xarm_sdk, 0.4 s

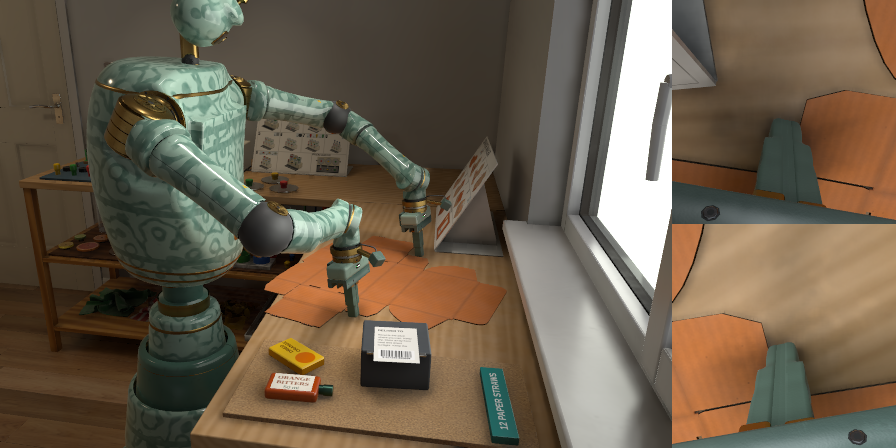R 437 -82 13, 13 -5 -99, -32 -95 1, 0. L 567 301 13, 14 -5 -99, -32 -95 0, 0. Base. Camera 591 -1223 610, -16 93 -32, 99 17 1
right.set_servo_cartesian([436.9, -82.3, 13.3, 179.5, -8.3, -18.8])
right.set_gripper_position(0)
left.set_servo_cartesian([566.9, 301.3, 13.4, 179.8, -8.5, -18.3])
left.set_gripper_position(0)
base.move(0.0, 0.0, 0.0)

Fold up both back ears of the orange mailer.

right.set_servo_cartesian([445.9, -79.9, 16.8, 180.1, -8.4, -17.9])
left.set_servo_cartesian([565.0, 296.2, 16.8, 179.6, -8.1, -17.2])
base.move(0.3, 0.2, 0.0)
